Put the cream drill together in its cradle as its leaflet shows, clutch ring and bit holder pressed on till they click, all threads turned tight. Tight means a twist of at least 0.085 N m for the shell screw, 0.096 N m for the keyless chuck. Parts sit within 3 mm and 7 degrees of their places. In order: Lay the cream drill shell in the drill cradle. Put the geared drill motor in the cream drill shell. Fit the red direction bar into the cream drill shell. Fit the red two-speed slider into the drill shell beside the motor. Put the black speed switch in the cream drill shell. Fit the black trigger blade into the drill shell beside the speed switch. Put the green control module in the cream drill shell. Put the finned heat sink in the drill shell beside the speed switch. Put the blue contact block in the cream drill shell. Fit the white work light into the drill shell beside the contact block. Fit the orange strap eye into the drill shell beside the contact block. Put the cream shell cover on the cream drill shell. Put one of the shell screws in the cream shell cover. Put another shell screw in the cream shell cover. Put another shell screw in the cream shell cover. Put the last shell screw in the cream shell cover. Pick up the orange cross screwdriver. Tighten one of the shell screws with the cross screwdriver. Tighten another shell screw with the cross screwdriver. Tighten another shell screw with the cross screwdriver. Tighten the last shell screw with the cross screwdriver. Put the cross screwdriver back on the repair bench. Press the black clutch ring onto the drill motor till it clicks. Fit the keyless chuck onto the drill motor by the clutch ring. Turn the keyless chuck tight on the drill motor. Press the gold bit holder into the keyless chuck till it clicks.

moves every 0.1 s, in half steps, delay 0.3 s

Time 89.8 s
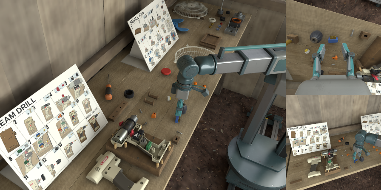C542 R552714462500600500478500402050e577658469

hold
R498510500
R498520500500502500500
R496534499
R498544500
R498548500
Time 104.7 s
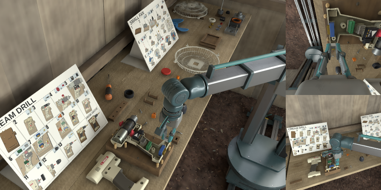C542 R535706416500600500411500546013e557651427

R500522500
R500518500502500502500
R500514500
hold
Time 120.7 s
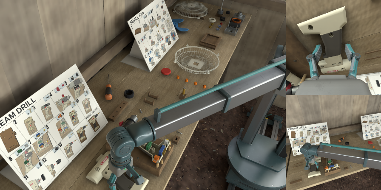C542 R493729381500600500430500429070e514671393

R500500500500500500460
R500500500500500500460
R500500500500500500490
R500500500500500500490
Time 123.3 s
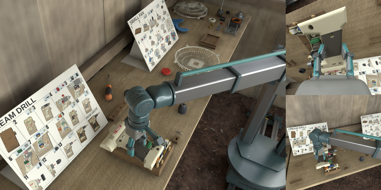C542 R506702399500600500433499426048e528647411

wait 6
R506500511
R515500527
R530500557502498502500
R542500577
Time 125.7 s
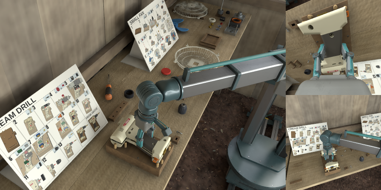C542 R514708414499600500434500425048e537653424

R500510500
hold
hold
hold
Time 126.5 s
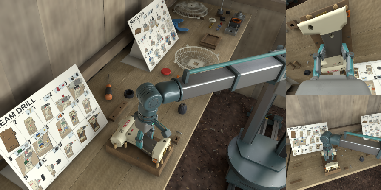C542 R514710414499600500434500425048e537654424

R500502500
R500504500
R500508500
R500508500
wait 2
R500504500500500500519
hold
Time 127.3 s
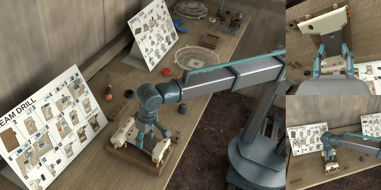C542 R514711414499600500434500425048e537655424

hold
R500502500
hold
hold
hold
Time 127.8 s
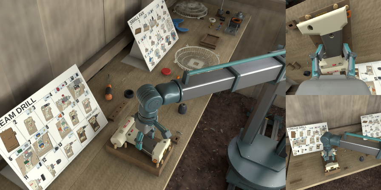C542 R514711414499600501434500425063e537656424

hold
R500490500501500496500
R500478500503500494500
R500454500500500498500
R506436503499500504460
R525436517495496505460
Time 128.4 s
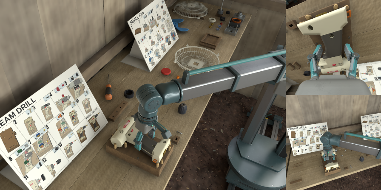C542 R514711414500600501434500425067e537656424

R551450534495490505460
R585472557494484501460
R614496575494478499465
R634528586495476495500
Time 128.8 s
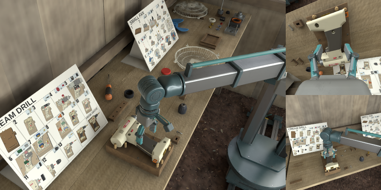C542 R516702415499600500434499425062e538648425

R641558592498474491500
R639588591498474487500
R630602586499476484500
R603588566498482487500
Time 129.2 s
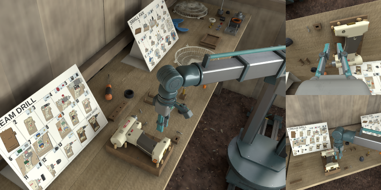C542 R533702427499600497444497418021e554646436

R571562546499488494500
R536532525
R516514511
hold
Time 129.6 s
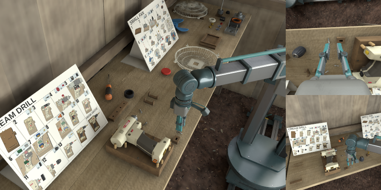C542 R553716439507600496454500411021e571659450

hold
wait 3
R489506504499498496500
R480512508496496491500
R469524514494492487500
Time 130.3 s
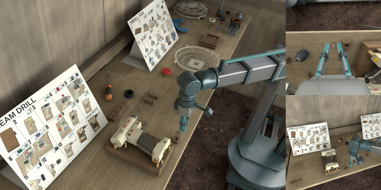C542 R556719442507600496456500410021e576663453

R464536516493492484500
R473544513
R484544507
R496534501
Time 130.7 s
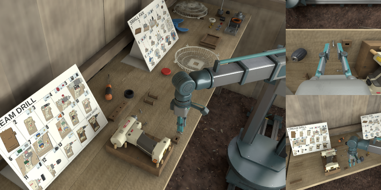C542 R553721443512599494458500409021e571664454

R500524500
hold
hold
hold
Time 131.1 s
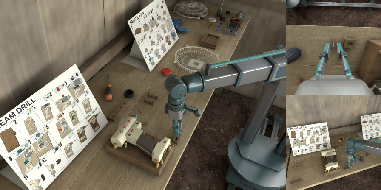C542 R551727444516598493460500408021e565670456

R500500500500500500479
hold
hold
hold
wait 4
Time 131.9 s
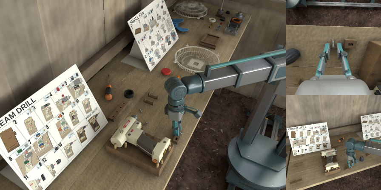C542 R551729444516598493460500408021e565672456

hold
hold
hold
hold
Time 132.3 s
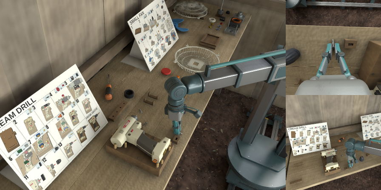C542 R551729444516598493460500408008e565672456

R500490500
R498476500
R493440497506502503500
R483408491513506505500
R459380478532516514500
R437368468551524522500
R415376455565532533500
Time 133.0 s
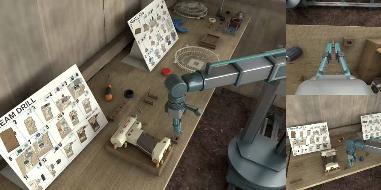C542 R550724444515599494459501409008e565669456

R404396449569536542500
R398430446572538548500
R396460446571536554500
R396484446570534560500
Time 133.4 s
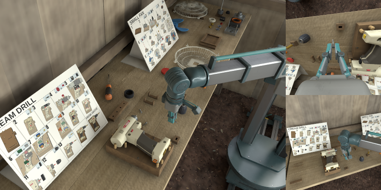C542 R540704439504598519447518417008e561652442

R397494444567532564500
R399496444565528567500
R399502442562524571500
R403514445558518570500
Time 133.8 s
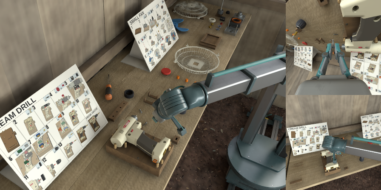C542 R524697431485582556425527440008e555651415

R410530446554512567500
R430534460541506553500
R453532471528502536500
R476518485515500519500
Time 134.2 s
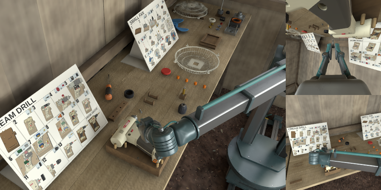C542 R510697423471554579411515457008e547666392

R491510494
hold
hold
hold
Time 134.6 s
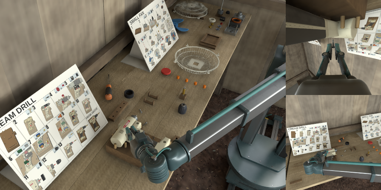C542 R500702417463529588408501461008e541683382

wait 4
R500502500498500500500
R500504500
R500508500
R500512500498500500500
R500514498
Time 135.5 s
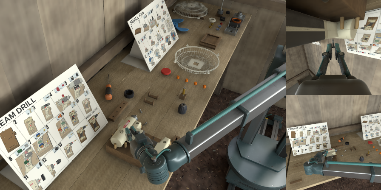C542 R500702417463529588408500461008e541684382

R498514498
R500512500
R500510500
hold
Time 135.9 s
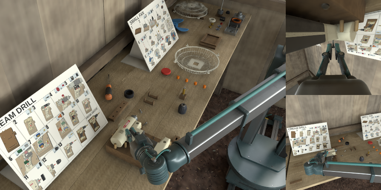C542 R500704417463530588408500461008e541685382

hold
hold
R500500500500500500510
R500500500500500500508
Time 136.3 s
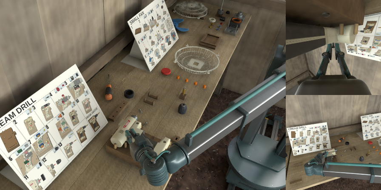C542 R500706417463530588408500461008e541686382

hold
hold
hold
hold
R501496494
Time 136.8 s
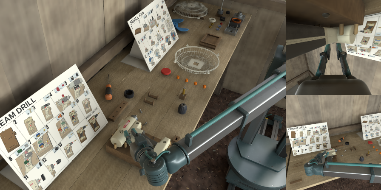C542 R500706417463530588408500461017e541686382

R504490491
R507480483
R507474483494500499505
R500470500481500492500
R492470523464502487500
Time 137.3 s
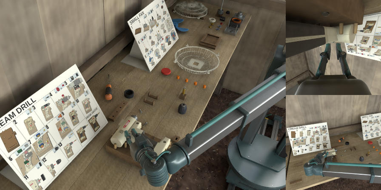C542 R500705416463530588408500461016e541686381

R482480550445502477500
R477490567430502472500
R476502575418502468500
R473504578413502467500
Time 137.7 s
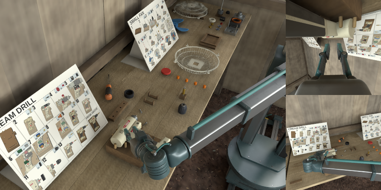C542 R500700417465541584408499462021e541678382

R473504578413502467500
R473502578413502467500
R473502576413502465500
R474502574415502466500
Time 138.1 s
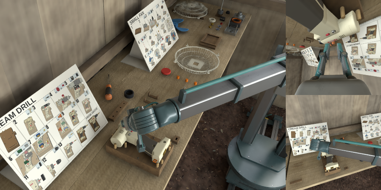C542 R496701429476578558407499463021e533659404

R475504567424502469500
R480510553437502476500
R487534534458502484500
R494560519
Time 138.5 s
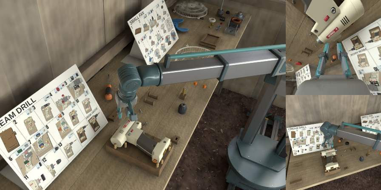C542 R492701440491597521406499465021e521648436

R499582508491500496500
R500590502
R500576500
R500552500
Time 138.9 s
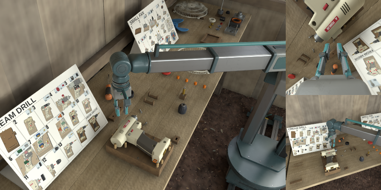C542 R490707447503600493406500466021e513650456

R500528500
hold
hold
hold
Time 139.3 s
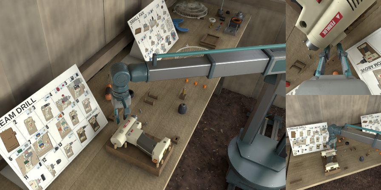C542 R490718447503600492406500466021e512661457

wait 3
R496504509496498497500
R490512521491494496500
R486524532487492493500
R485536534485490493500
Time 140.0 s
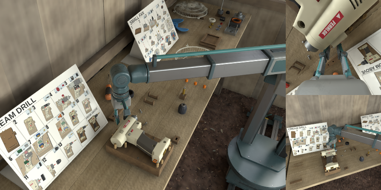C542 R490719447503600492406500466021e512663457

R489544526
R493544515
R497534506
R500524502
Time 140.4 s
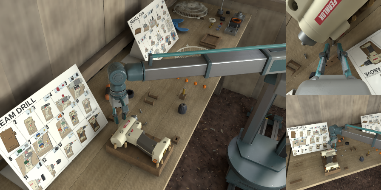C542 R488723452507599486408501461021e509666464

hold
hold
hold
R500500500500500500479
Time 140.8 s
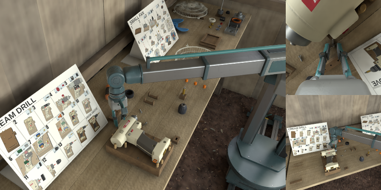C542 R487728453508598484408501460021e507671466

hold
hold
hold
hold
hold
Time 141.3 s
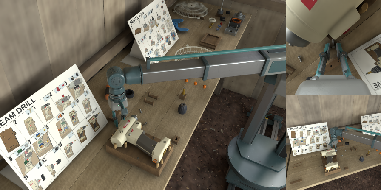C542 R487729453507598484408501460015e508672466

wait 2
R500490500
R500474500
R500436500
R502402498
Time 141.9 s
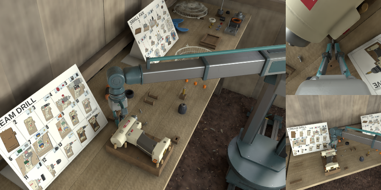C542 R487729453507598484408501460008e508672466

R508372491507500503500
R516362479517500507500
R536378452538500515500
R555404427558500525500
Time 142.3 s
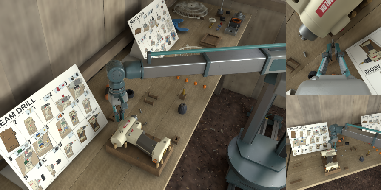C542 R487719453507598484408500460008e508665466

R571442404577500533500
R579468393587500537500
R584486388593500538500
R585494386592500540500
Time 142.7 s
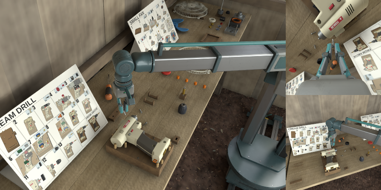C542 R493700445498600505408501461008e515647453

R585496384592500540500
R585498384592500540500
R583512385590500539500
R580524391583500536500
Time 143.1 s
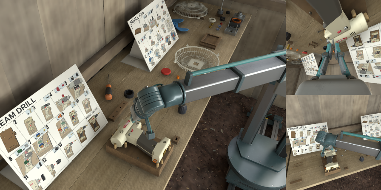C542 R506697428479583552408501461008e537650415

R563532414564500528500
R541530443543500520500
R522520472524500511500
hold
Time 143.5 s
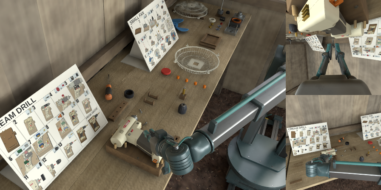C542 R519699410465544583408500461008e556670382

hold
hold
hold
hold
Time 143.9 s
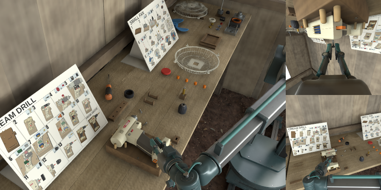C542 R523702404463529588408500461008e563683371

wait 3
R500502500
R500504500
R500508500
R500512500
R500516500498500500500
R500516500
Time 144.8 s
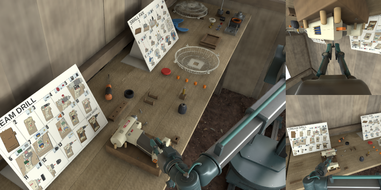C542 R523702404463529588408500461008e563684371

R500514500
R500510500
hold
hold
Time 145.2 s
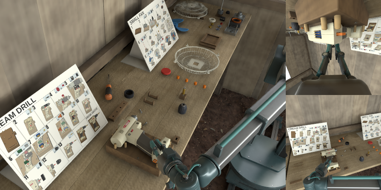C542 R523705404463529588408500461008e563685371

hold
R500500500500500500510
R500500500500500500508
hold
hold
